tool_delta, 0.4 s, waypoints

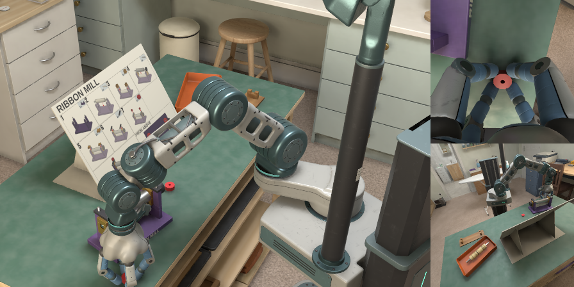R -185 1071 936, 0 100 0, 33 0 -94, 24, tips 0 -21 158, 22 0 158, 0 22 158, -21 0 158. Base. Camera 1090, 1 59 81, 100 -2 0

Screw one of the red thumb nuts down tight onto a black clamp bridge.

R500499470500500489482t500512494i483500491m500479490r518500490 B500500500
